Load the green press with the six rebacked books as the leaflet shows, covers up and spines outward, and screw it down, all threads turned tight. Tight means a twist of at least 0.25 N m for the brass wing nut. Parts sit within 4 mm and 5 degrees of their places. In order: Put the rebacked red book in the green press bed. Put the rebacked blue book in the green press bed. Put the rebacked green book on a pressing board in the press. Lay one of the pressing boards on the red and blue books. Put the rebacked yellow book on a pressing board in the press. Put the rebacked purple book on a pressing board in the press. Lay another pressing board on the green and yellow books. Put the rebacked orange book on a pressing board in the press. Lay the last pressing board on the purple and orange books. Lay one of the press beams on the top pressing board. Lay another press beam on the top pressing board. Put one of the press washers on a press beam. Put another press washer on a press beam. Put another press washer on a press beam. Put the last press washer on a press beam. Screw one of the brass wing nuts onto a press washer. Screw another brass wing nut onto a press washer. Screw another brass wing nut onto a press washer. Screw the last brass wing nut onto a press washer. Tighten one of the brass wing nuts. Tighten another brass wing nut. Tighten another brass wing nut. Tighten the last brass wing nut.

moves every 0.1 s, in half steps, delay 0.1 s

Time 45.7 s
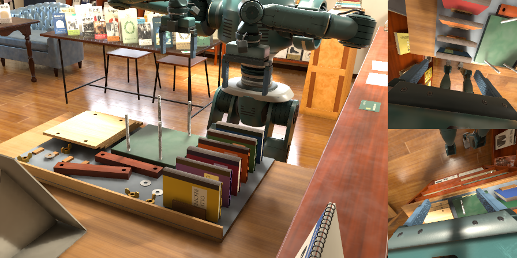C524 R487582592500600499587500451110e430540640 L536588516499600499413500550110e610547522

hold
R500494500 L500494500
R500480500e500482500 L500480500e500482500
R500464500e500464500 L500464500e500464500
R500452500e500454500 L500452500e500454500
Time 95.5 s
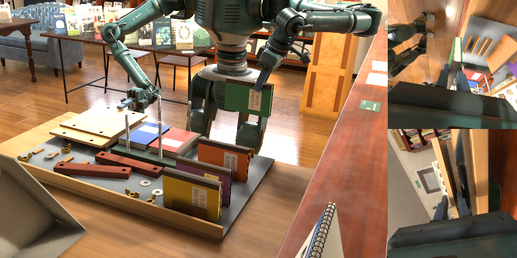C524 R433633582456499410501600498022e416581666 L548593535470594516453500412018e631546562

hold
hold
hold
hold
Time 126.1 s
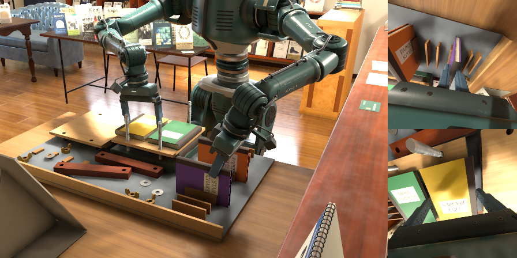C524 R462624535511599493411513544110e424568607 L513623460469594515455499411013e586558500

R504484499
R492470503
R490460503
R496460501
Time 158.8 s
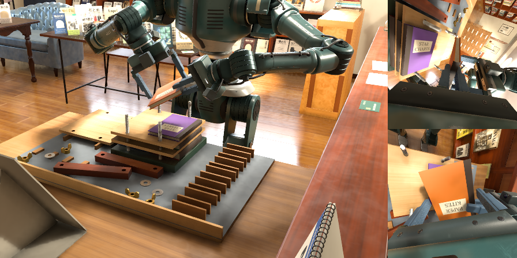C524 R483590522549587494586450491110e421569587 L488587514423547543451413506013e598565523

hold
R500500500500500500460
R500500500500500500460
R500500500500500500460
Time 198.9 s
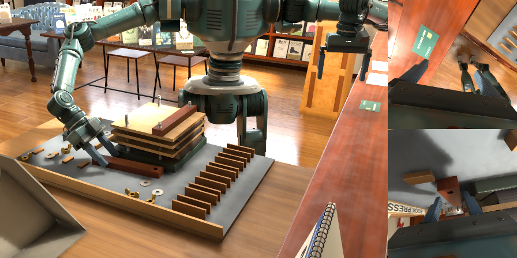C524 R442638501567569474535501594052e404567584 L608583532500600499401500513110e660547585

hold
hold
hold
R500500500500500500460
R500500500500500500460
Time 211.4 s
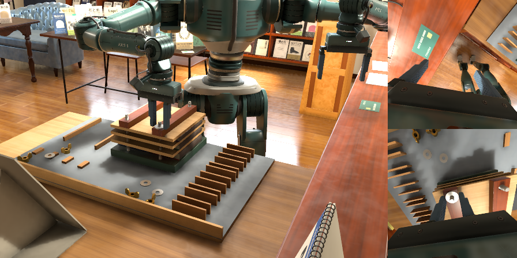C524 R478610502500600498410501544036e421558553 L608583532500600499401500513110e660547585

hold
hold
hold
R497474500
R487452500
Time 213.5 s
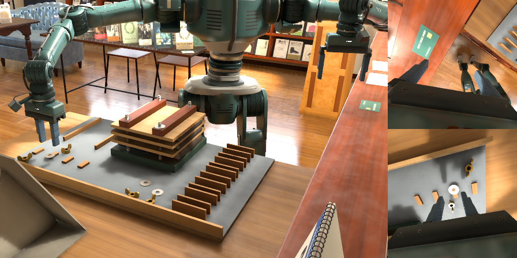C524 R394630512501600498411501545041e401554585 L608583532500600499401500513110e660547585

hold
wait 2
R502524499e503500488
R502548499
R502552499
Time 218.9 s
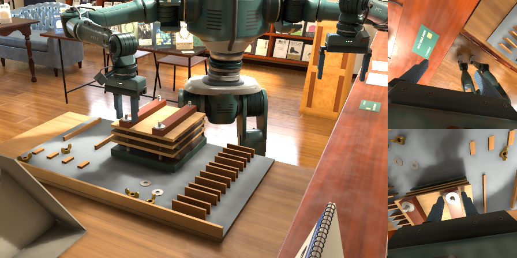C524 R453611514501600499410501544042e406554573 L608583532500600499401500513110e660547585

hold
R500478500
R503460495
R516460465
R532480434
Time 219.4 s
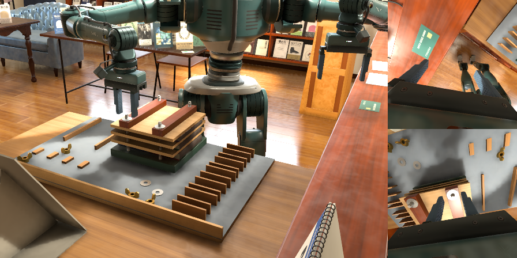C524 R454605513501600499410501544042e406553573 L608583532500600499401500513110e660547585

R538522419
R538560419
R535582425e554530443
R535586427
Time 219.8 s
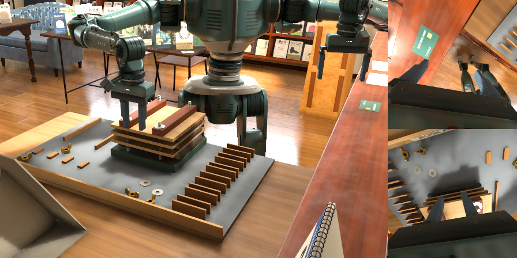C524 R462611497501600500410501544042e415557560 L609583532500600499401500513110e660547585

R533586429
R532580434
R523562449
R514542466497500500500
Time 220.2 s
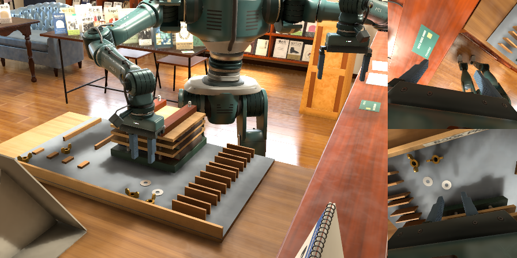C524 R469628482501600500410501544042e429564548 L609583532500600499401500513110e660547585

R508522484
R503510495
R499502498
hold
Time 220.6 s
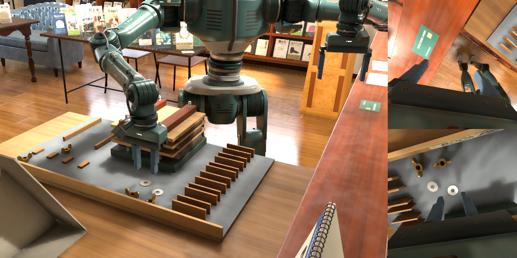C524 R470632479501600499410501544042e434567546 L608583532500600499401500513110e660547585

hold
hold
R499524498
R499548498
R498554501
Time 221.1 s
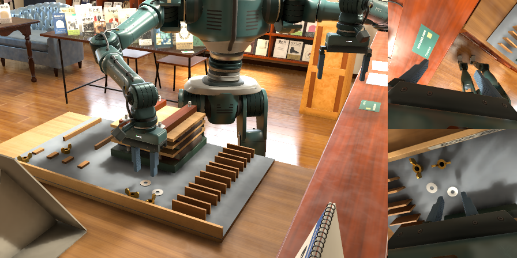C524 R470635479501600499410501545042e435567546 L608583532500600499401500513110e660547585

R500542500
R500522500
hold
hold
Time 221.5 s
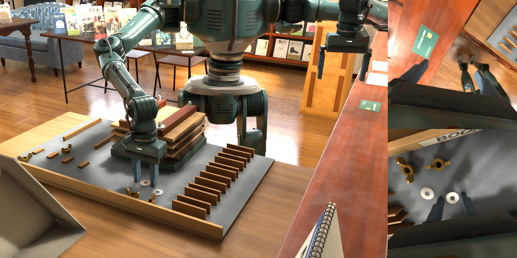C524 R470642479501600499411501545042e437571546 L608583532500600499401500513110e660547585

hold
R500502500500500500494
hold
R500502500500500500494
R500502500500500500494
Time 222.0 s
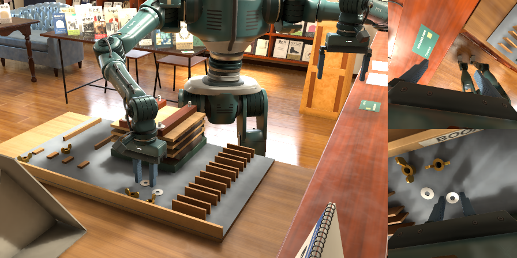C524 R470642479501600499410502545033e437571546 L609583532500600499401500513110e660547585

R500502500500500500494
R500502500500500500494
hold
R500502500500500500494
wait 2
R501482502
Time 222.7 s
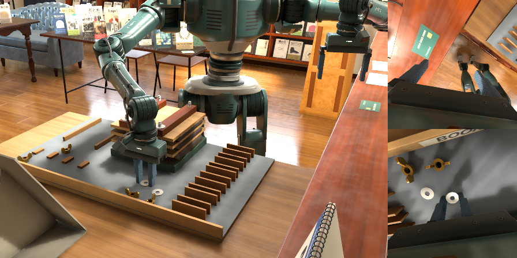C524 R470642479501600498410502545029e437571546 L609583532500600499401500513110e660547585

R502456506
R508424517
R515404532e463458508
R519394541e461454512
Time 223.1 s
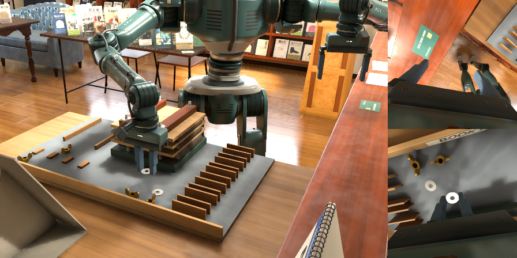C524 R471631481501600498410502544029e433568547 L608583532500600499401500513110e660547585

R520392545e467454510
R521392547
R523396553
R533426571
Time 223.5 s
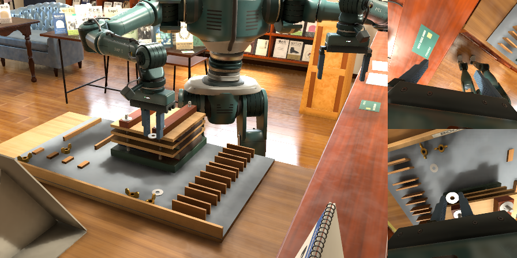C524 R475609491501600498410502544029e426559549 L608583532500600499401500513110e660547585

R543460591
R548484604
R551496610
R552500612
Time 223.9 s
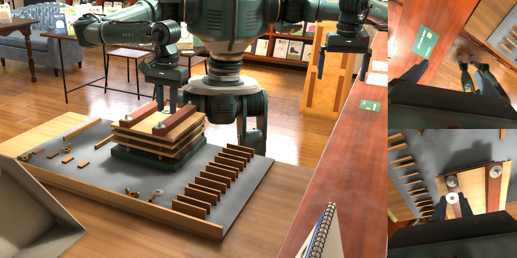C524 R484601511501600498410501544029e421556553 L608583532500600499401500513110e660547585

R552502609
R550502606e508504494
R548502600
R536500579
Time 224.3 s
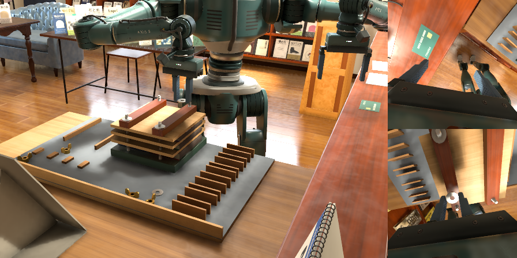C524 R494601533500600498410501544029e421558553 L608583532500600499401500513110e660547585

R525500554
R514500527
hold
hold
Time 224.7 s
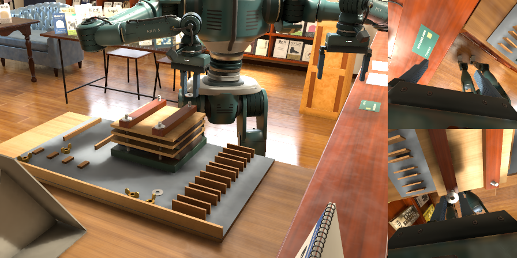C524 R498602543500600499410501544029e424559551 L608583532500600499401500513110e660547585

hold
hold
R500514500
R500526500
R498528501
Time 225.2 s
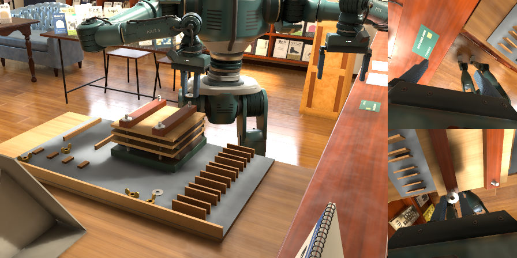C524 R498602543500600499410501544029e424559551 L608583532500600499401500513110e660547585

R498522501
R500518500
R500518500
R501518502
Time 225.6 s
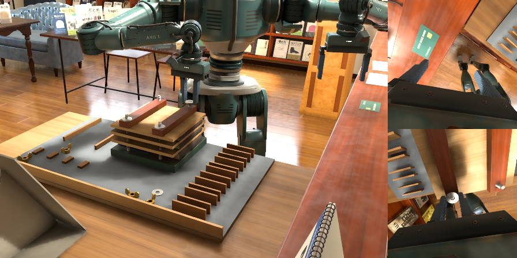C524 R498608543500600499410501544029e424562552 L608583532500600499401500513110e660547585

R501516502
hold
R500504500500500500513
hold
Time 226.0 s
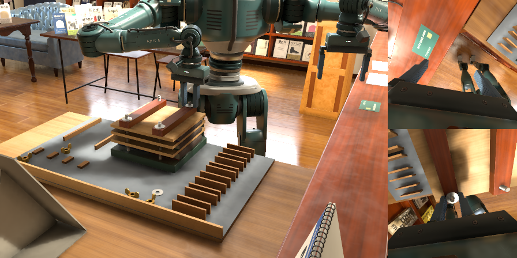C524 R498611543500600499410501544029e424563553 L608583532500600499401500513110e660547585

hold
R502500499
hold
hold
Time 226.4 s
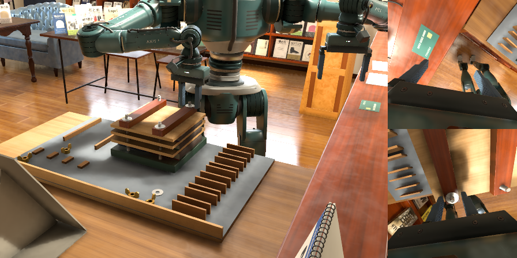C524 R498611543500600499410501544042e424563553 L608583532500600499401500513110e660547585

R500500500
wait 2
R496478498
R487456493
R462440474
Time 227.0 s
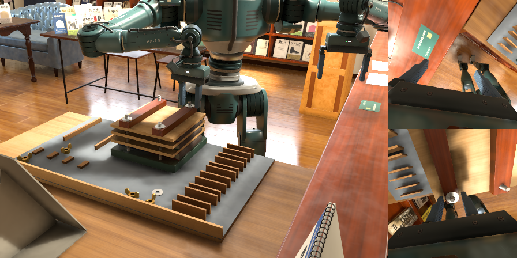C524 R498609543500600499410501544042e424562552 L608583532500600499401500513110e660547585

R437436458
R417434446
R412438442
R413442441
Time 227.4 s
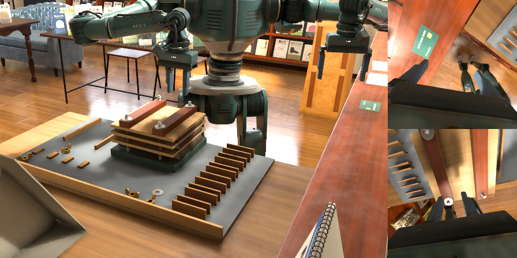C524 R487596535501600499410501544042e416555558 L608583532500600499401500513110e660547585

R419446444
R436458456
R456472473
R479486486
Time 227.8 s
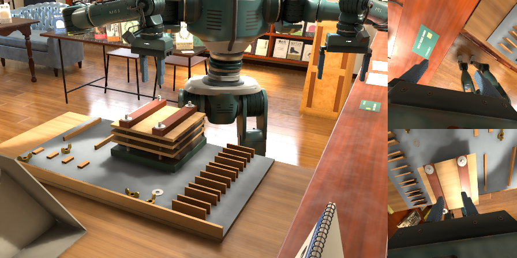C524 R470585524501600499410501544042e410549566 L608583532500600499401500513110e660547585

R494496495
hold
R500500500
hold
B500500496
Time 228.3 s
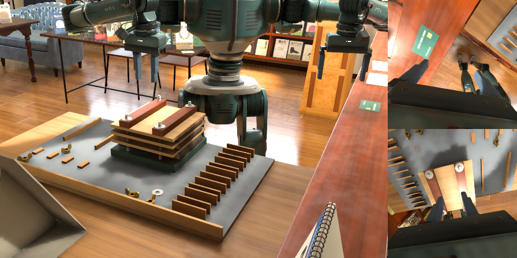C524 R467583522501600499410501544042e409549567 L608583532500600499401500513110e660547585

B500499488
B500499479
B500499471
B500498463
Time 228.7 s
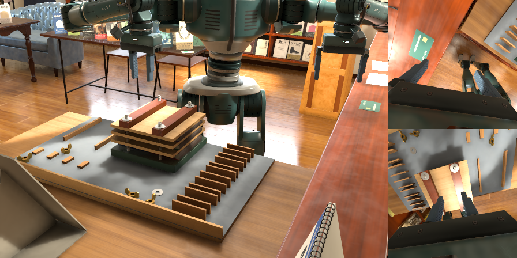C524 R463583525501600499412501548042e407549570 L604583529500600499401500517110e658547581

B500498455
B500497447
B500497440
B500497435
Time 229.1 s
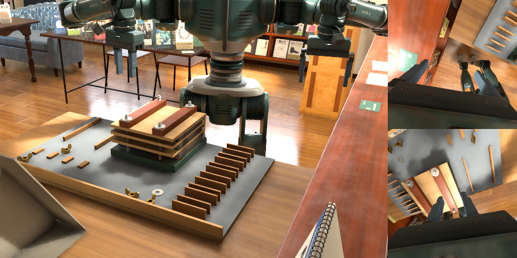C524 R449583535500600499420501560042e400549586 L589583519500600499405500531110e651547565

B501497430
B501497425
B500496421
B500496418
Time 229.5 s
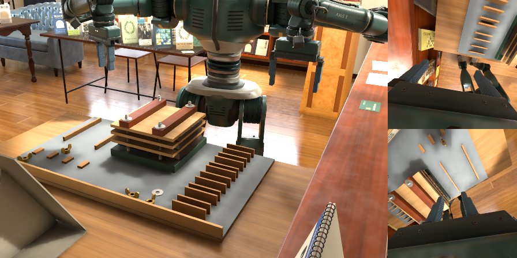C524 R431583554500600499434501575042e394549613 L565583509500600499413500550110e635547542

B500496416
B500496415
B500496414
B501496415
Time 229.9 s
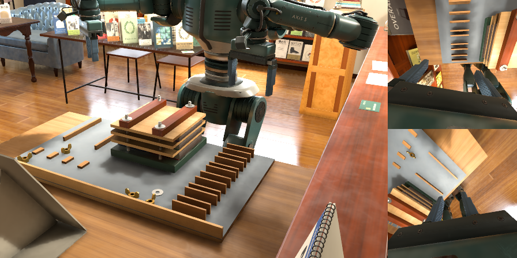C524 R415583580500600499454501589042e393549647 L534583504500600499428500569110e610547519

B501496416
B500496419
B500496422
B500496426
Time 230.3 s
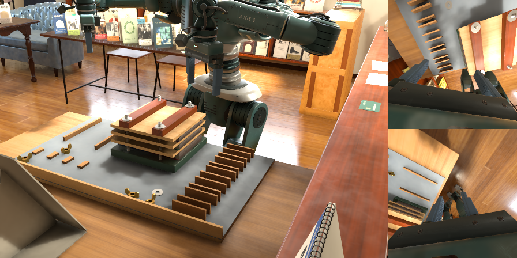C524 R405583610500600499477501597042e401549679 L503583507500600500447500585110e580547503

B500497431
B500497437
B500497443
B500497450
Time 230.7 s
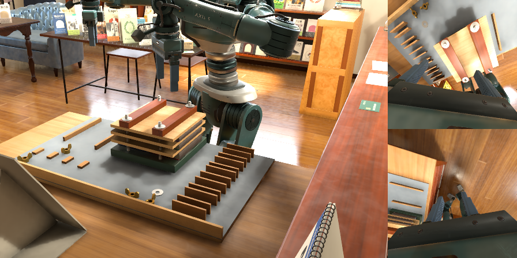C524 R404583635499600499497501600042e414549705 L479583515500600499465500594110e552547495

B500498457
B501499465
B501499474
B500499482
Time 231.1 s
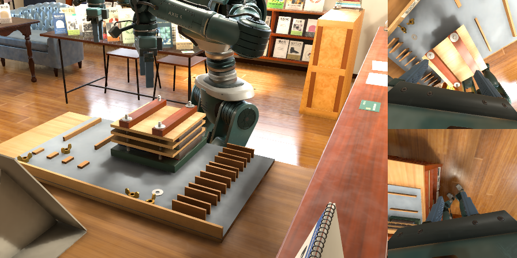C524 R405583649499600499509501600042e424549719 L465583522500600499476500597110e534547493

B500499491
hold
hold
hold
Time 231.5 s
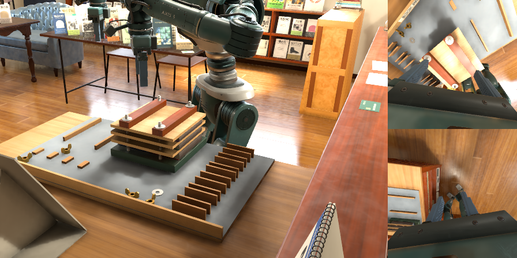C524 R405583652499600499511501599042e427549722 L462583523499600499478500598110e530547493

hold
L500502497500500500460
L505512484500496500460
L510528461500492500460
